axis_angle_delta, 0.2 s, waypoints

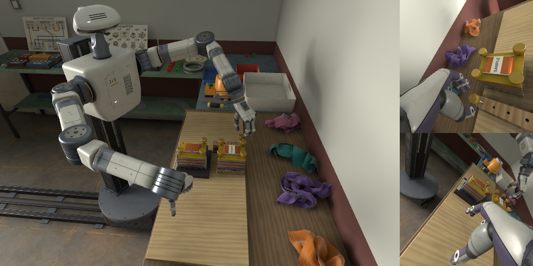R 628 -298 142, 0 1 -100, -41 91 1, 96, tips 15 -10 123, 24 103 125, 6 105 125, -10 40 66, -21 39 60. L 674 156 137, -2 0 -100, -93 36 2, 36, tips 15 -21 124, 24 -72 125, 6 -72 125, -10 -40 66, -22 -39 60. Base. Camera 963 -698 807, -41 68 -61, 86 50 -2

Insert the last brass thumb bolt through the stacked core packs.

right position: -0.1 0.0 0.0; thumb: 0.0 0.0 0.0; index: 0.0 0.2 0.0; middle: 0.0 0.0 0.0; ring: 0.0 0.0 0.0; little: 0.0 0.0 0.0
left position: 0.0 -0.1 -0.2; rotation: 0.85 0.08 0.53 0.3; gripper: 3.6; thumb: 0.0 0.0 0.0; index: 0.0 0.0 0.0; middle: 0.0 0.0 0.0; ring: 0.0 0.0 0.0; little: 0.0 0.0 0.0
base: 0.0 0.0 0.0
